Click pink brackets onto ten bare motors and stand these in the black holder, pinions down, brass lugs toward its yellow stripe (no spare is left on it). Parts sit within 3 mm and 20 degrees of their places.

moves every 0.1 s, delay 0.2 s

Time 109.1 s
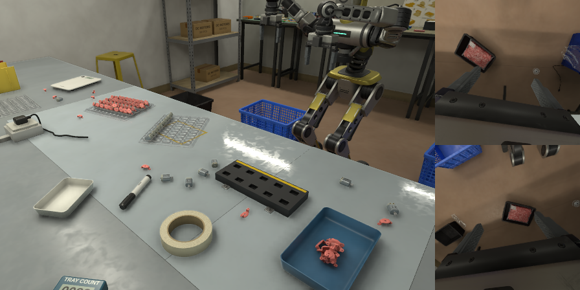C529 R570566666500600500560500420110e588509736 L605575557500600500560500420110e676531559

hold
B500500504
B500500513
B500500526
R500500499 L501500499 B500500540
B500500552
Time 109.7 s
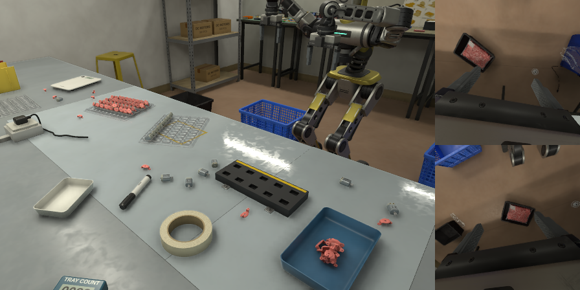C529 R570566662500600500563500423110e586509732 L609575554500600500563500423110e680531559

B500500561
R501500499 L501500500 B500500568
B500500574
B500500577
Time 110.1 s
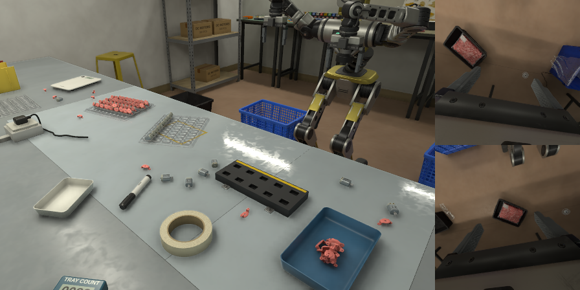C529 R574566642500600500576500435110e577508714 L632575543500600500576500435110e701531560

B500500577
B500500574
B500500569
B500500561
